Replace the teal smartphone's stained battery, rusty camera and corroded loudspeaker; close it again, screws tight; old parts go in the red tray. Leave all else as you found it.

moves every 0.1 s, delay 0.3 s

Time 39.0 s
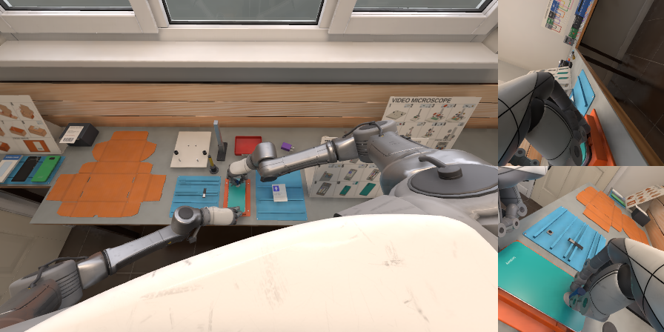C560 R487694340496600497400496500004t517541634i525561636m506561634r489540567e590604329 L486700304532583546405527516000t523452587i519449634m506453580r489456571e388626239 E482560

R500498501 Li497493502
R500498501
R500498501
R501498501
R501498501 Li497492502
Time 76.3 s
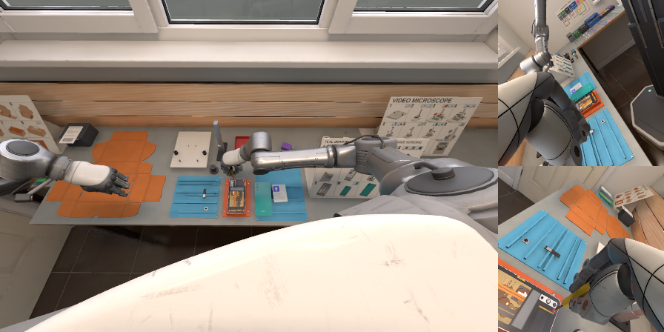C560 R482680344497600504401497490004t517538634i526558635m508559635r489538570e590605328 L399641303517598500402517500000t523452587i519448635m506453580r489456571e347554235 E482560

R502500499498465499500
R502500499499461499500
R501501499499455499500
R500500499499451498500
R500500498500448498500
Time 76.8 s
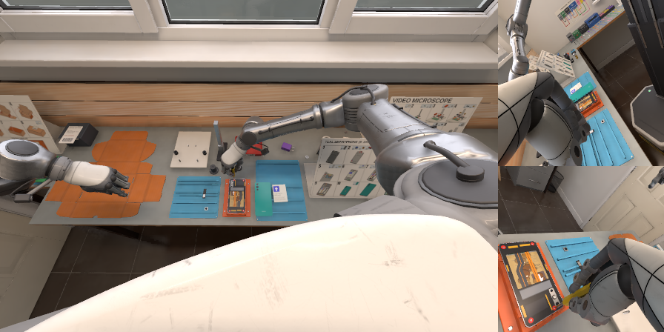C560 R483680345496600501427498432004t517538634i526558635m508559635r489538570e574587344 L399641303517598500402517500000t523452587i519448635m506453580r489456571e348554234 E482560

R500501499500447498500
R500501499500447498500
R501501499501447498500
R501500499502447499500
R501501499502447499500
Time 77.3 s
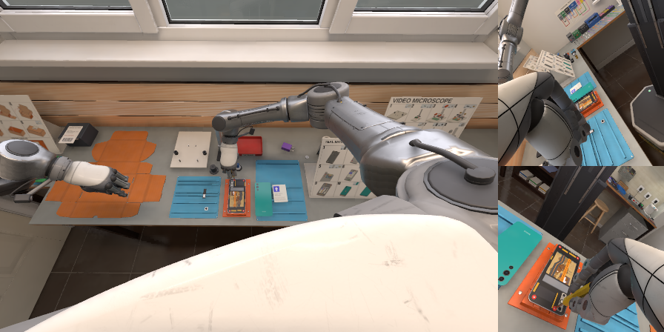C560 R483680345497600498500498400004t517538634i526558635m508559635r489538570e555588346 L399641303517598500402517500000t523452587i519448635m506453580r489456571e348554234 E482560

R501501499502447499500
R501501499502446499500
R501501500501452500500
R501501500501463500500
R501501499501476500500
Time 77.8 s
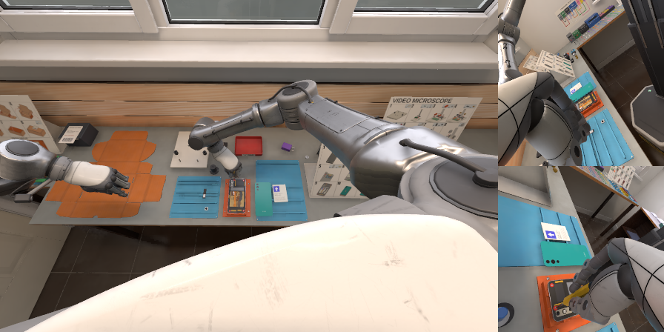C560 R483680344499600499587500451004t517538634i526558635m508559635r489538570e533586344 L399641303517598500402517500000t523452587i519448635m506453580r489456571e348554234 E482560

R501501499501489500500
hold
hold
R501498500
R501496500500501500500
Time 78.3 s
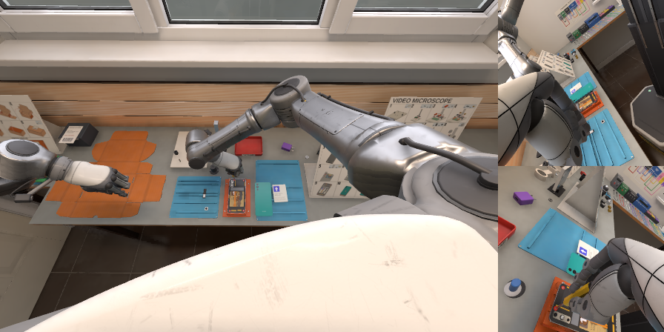C560 R483680345500600499599500486004t517538634i526558635m508559635r489538570e530584344 L399641303517598500402517500000t523452587i519448635m506453580r489456571e348554234 E482560

R501494500500508500500
R501493499501517500500
R501494499501531500500
R501497499500543500500
R502499499500551500500
R502499500500554500500e523507501
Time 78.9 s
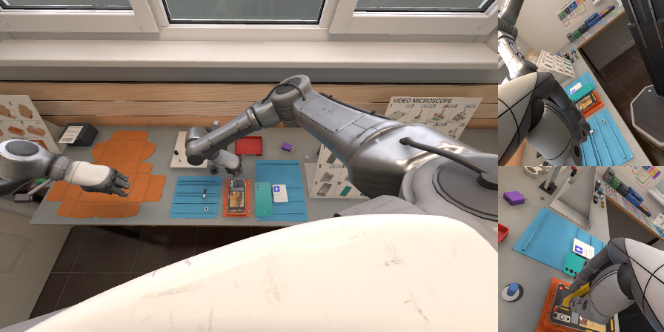C560 R483678344500600500595500469004t517538634i526558635m508559635r489538570e532585344 L399641303517598500402517500000t523452587i519448635m506453580r489456571e348554234 E482560

R502499500500555500500
R502499500500555501500
R502500499500555501500e544508500
R502499499500555501500
R501499500500555501500
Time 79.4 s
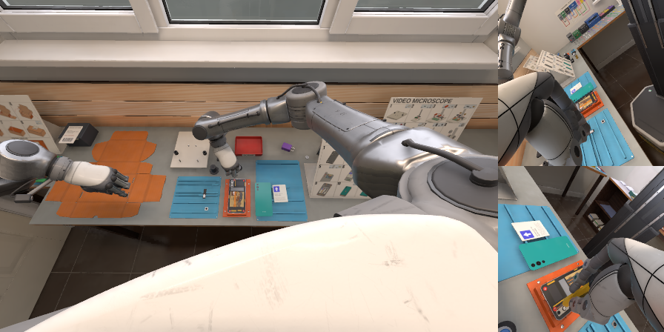C560 R483678345501600501532501405004t517538634i526558635m508559635r489538570e547589345 L399641302517598500402517500000t523452587i519448635m506453580r489456571e348554234 E482560

R502499500500555501500e553506491
R502500500500556501500
R502500500501555502500
R502500499501554502500
R501499497501553502500
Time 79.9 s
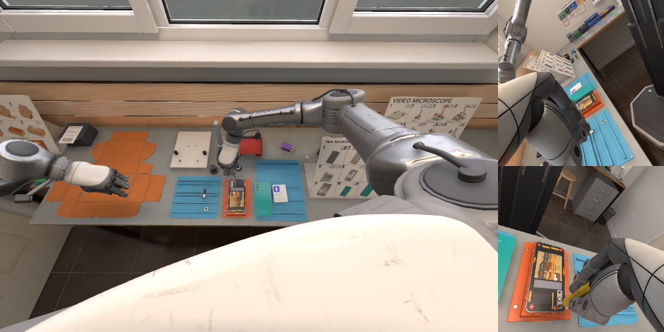C560 R483678345503600501438502422004t517538634i526558635m508559635r489538570e573592342 L399641302517598500402517500000t523452587i519448635m506453580r489456571e348554234 E482560

R500499496501553502500e531554448
R500499497501554502500e518568434
R501499499502556502500
R501499500503556501500
R501500500502554500500
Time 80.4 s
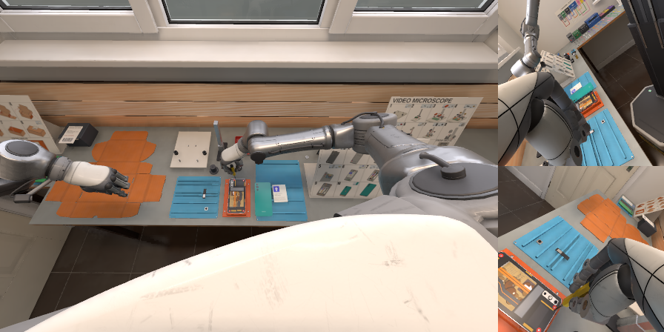C560 R483678345502600498400503507004t517538634i526558635m508559635r489538570e590611321 L399641302517598500402517500000t523452587i519448635m506453580r489456571e347554234 E482560

R500500499502550500500
R500500499502539499500e463529461
R501499499502527499500
R501499500502514499500
hold
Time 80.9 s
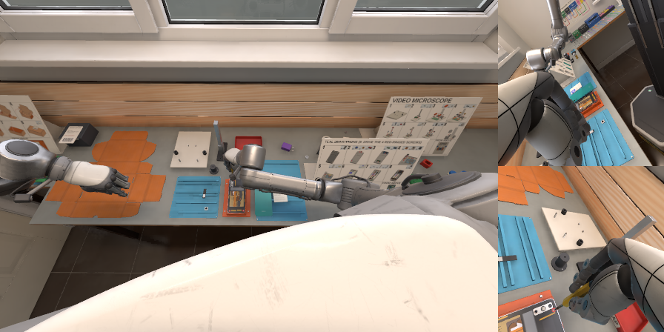C560 R483678346499600497440502580004t517538634i526558635m508559635r489538570e581634295 L399641303517598500402517500000t523452587i519448635m506453580r489456571e347554235 E482560

hold
hold
R501499497503500499500
R500499495506500498500
R500501496
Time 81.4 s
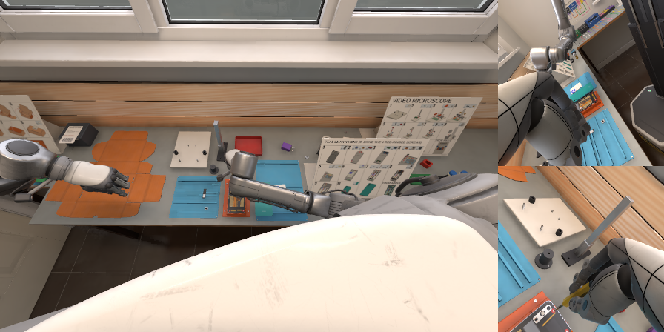C560 R483678345500600499462501593004t517538634i526558635m508559635r489538570e574639288 L399641303517598500402517500000t523452587i519448635m506453580r489456571e348554235 E482560

R501502498502500500500
R501504499
R501504499
hold
hold
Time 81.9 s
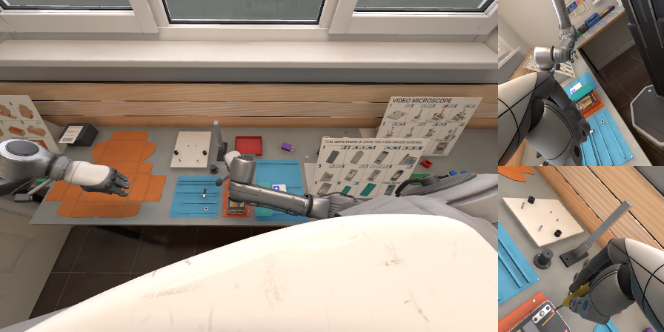C560 R483678345501600505462496593004t517538634i526558635m508559635r489538570e574639286 L399641303517598500402517500000t523452587i519448635m506453580r489456571e348554235 E482560

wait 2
R502500500
R502502500
R502504500
R501504499
hold
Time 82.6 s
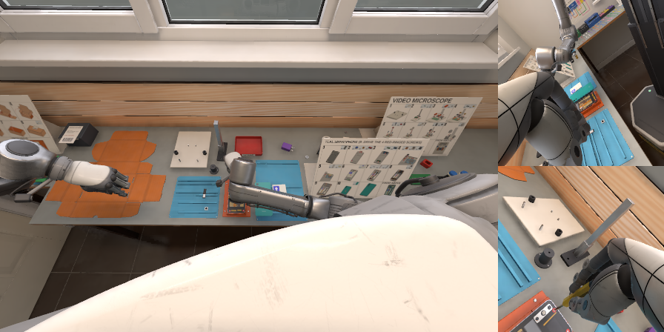C560 R483680345501600505462496593004t517538634i526558635m508559635r489538570e574639286 L399641303517598500402517500000t523452587i519448635m506453580r489456571e348554235 E482560

R501502499500494500500
R502501499500484500500
R502501500499470500500
R502501500499456500500
R503501500499448500500
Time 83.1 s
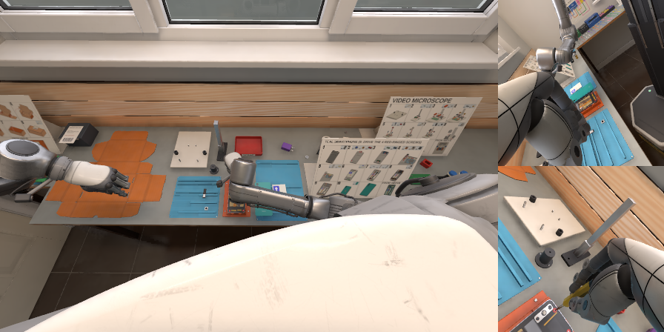C560 R482680345501600505457495590004t517538634i526558635m508559635r489538570e577638288 L399641303517598500402517500000t523452587i519448635m506453580r489456571e348554235 E482560

R503501500499446501500
R503501500499447501500
R503501500498449501500
R504501501498455500500
R504501502498462500500
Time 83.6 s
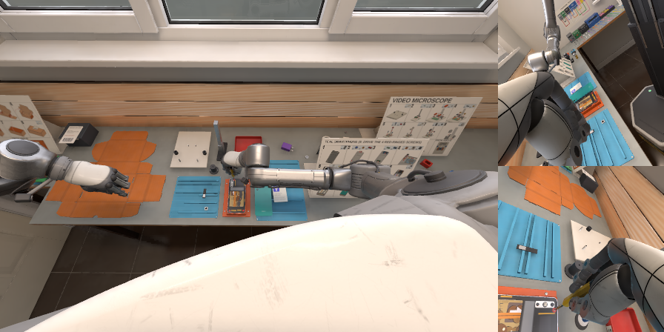C560 R481680344498600505404496529004t517538634i526558635m508559635r489538570e591614318 L399640303517598500402517500000t523452587i519448635m506453580r489456571e347554235 E482560

R504500502498468500500
R504500502499472499500
R503500500499471499500
R502500498499465499500
R501500499499458498500
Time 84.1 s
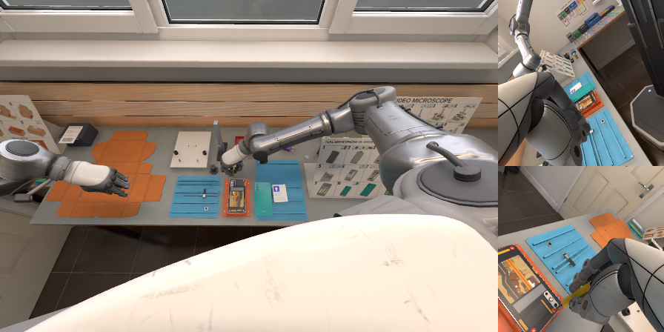C560 R482680345495600502409496459004t517538634i526558635m508559635r489538570e578582345 L399641303517598500402517500000t523452587i519448635m506453580r489456571e348554234 E482560

R500501499499451498500
R500501499499447498500
R500501499500446498500
R501500499501445498500
R501501499501445499500
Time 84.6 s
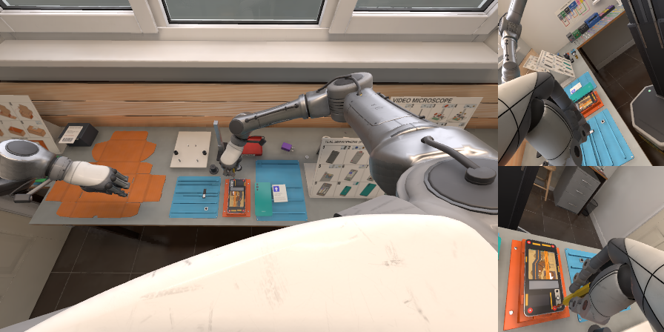C560 R482680345496600500450498413004t517538634i526558635m508559635r489538570e564584347 L399640303517598500402517500000t523452587i519448635m506453580r489456571e347554234 E482560

R501501499501445499500
R502500499502445499500
R501501500502445499500
R501501500502445499500
R501501499502451499500
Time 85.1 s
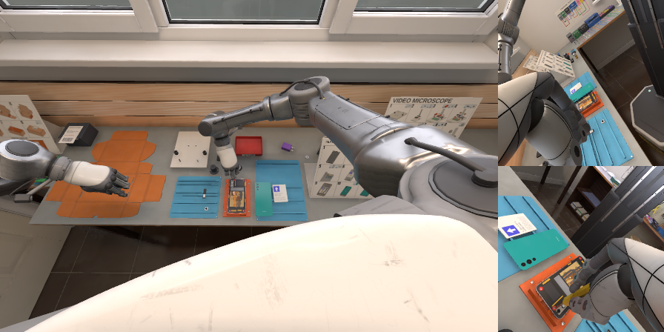C560 R483680344498600498553499415004t517538634i526558635m508559635r489538570e537585345 L399641303517598500402517500000t523452587i519448635m506453580r489456571e348554234 E482560

R501501499501462500500
R501501500501476500500
R502500500501489500500
hold
R501501500
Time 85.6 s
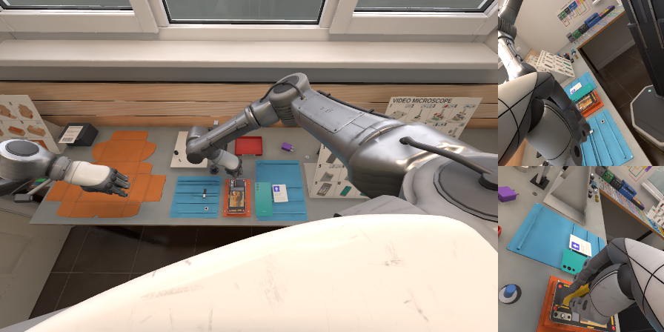C560 R483680345499600498598500481004t517538634i526558635m508559635r489538570e529582345 L399641303517598500402517500000t523452587i519448635m506453580r489456571e348554235 E482560

hold
hold
R501498500
R502496500500501500500
R502494500500507500500
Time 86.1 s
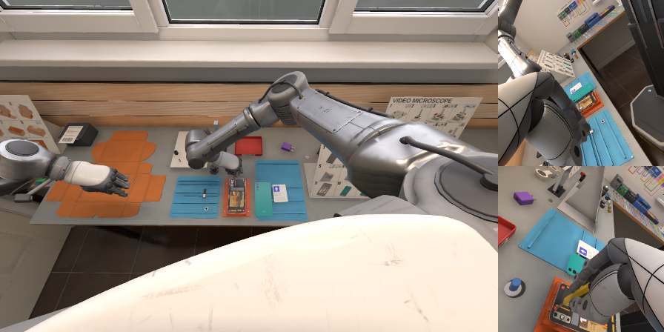C560 R483680344500600499599500486004t517538634i526558635m508559635r489538570e529582345 L399641303517598500402517500000t523452587i519448635m506453580r489456571e348554234 E482560

R501493499501517500500
R501494499501531500500
R502496499501543500500
R502498500500551500500e518508501
R502499500500554501500
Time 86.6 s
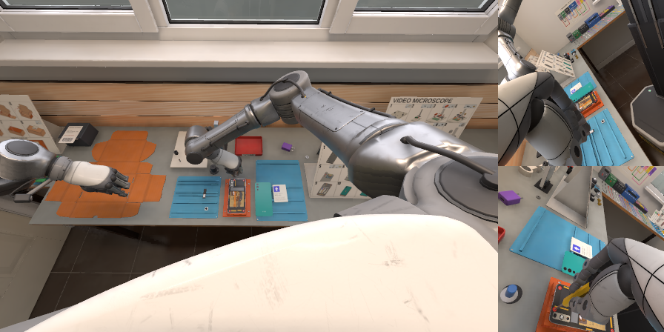C560 R483678344500600500593500463004t517538634i526558635m508559635r489538570e531582345 L399640303517598500402517500000t523452587i519448635m506453580r489456571e348554234 E482560

R502500500500555501500
R502500500500555501500e538506502
R502499499500555501500
R501499499500556501500
R501499500500556501500e551505496
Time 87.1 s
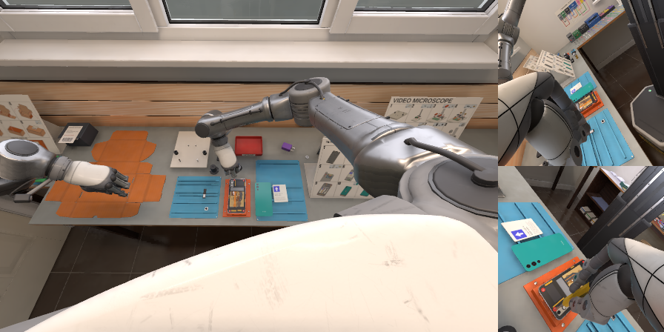C560 R483678344500600501523501403004t517538634i526558635m508559635r489538570e546586346 L399640302517598500402517500000t523452587i519448635m506453580r489456571e348554234 E482560

R502499500500555501500
R502500500500555501500
R502500500501555501500
R501499498501555502500e549532469
R500498497501555503500e546559448
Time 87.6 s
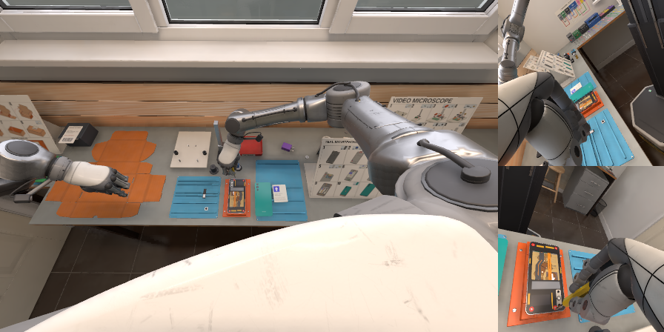C560 R483678345503600501430503428004t517538634i526558635m508559635r489538570e572588344 L399641302517598500402517500000t523452587i519448635m506453580r489456571e348554234 E482560

R501500497501555502500
R501499499502555502500
R500500499502556501500
R501500500502556501500
R501500500502554500500
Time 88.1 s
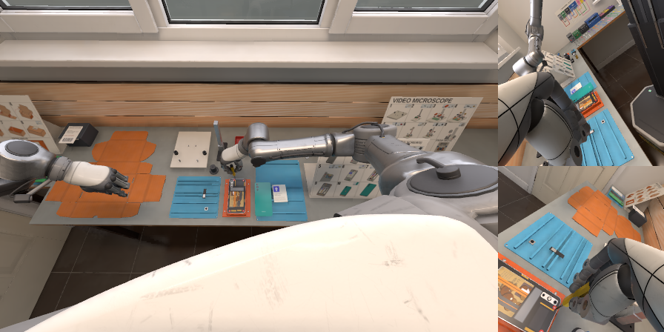C560 R482678345502600498402503518004t517538634i526558635m508559635r489538570e590612321 L399640303517598500402517500000t523452587i519448635m506453580r489456571e347554234 E482560

R501499499502550499500
R501499499502538499500
R501499499502525499500
R501500499502513499500
R501500499
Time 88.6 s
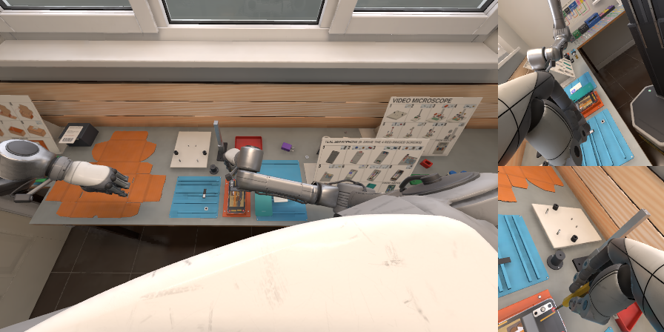C560 R483677345500600497448503585004t517538634i526558635m508559635r489538570e580634295 L399641303517598500402517500000t523452587i519448635m506453580r489456571e348554235 E482560

hold
hold
hold
hold
R500499497504500500500
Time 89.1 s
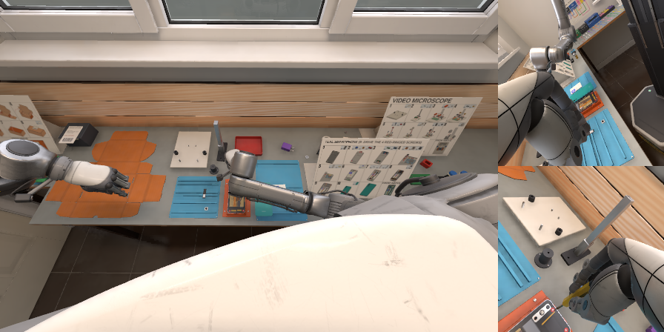C560 R483678345501600499463501593004t517538634i526558635m508559635r489538570e573639288 L399641303517598500402517500000t523452587i519448635m506453580r489456571e348554235 E482560

R499500495507500499500
R499501495
R500503498
R501504499
R502504500
hold
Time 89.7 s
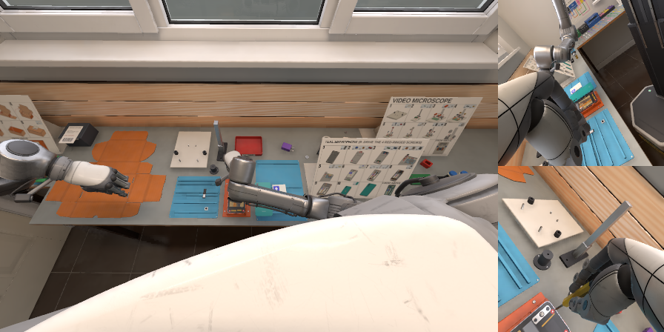C560 R482678345501600505463496593004t517538634i526558635m508559635r489538570e573640286 L399641303517598500402517500000t523452587i519448635m506453580r489456571e348554235 E482560

hold
hold
R501500499
hold
R501502499
R502503499
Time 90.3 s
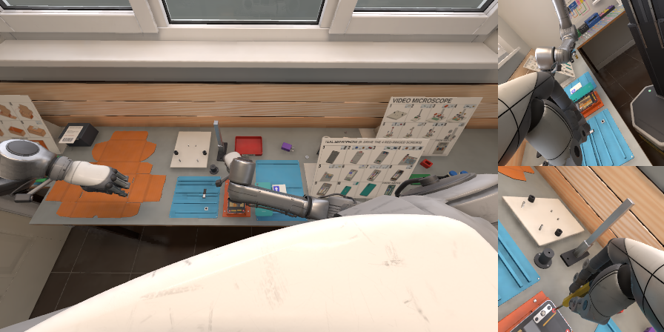C560 R482679345502600505463496593004t517538634i526558635m508559635r489538570e573640285 L399641303517598500402517500000t523452587i519448635m506453580r489456571e348554235 E482560

R502504499
hold
R502502499500494500500
R502502500500484500500
R502502500500470500500
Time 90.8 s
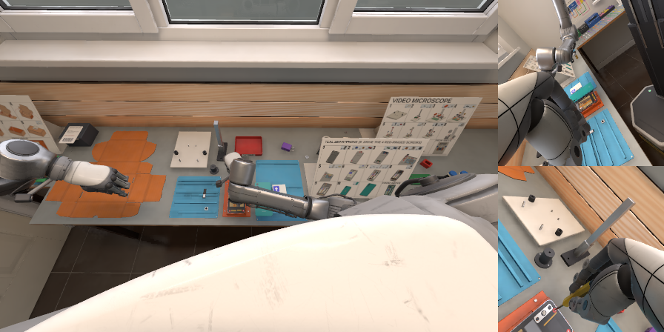C560 R482680345501600505462496593004t517538634i526558635m508559635r489538570e573640285 L399641303517598500402517500000t523452587i519448635m506453580r489456571e348554235 E482560

R502502500500457500500
R503501500499448500500
R503501500498446501500
R503501500498447501500
R503501500498450501500
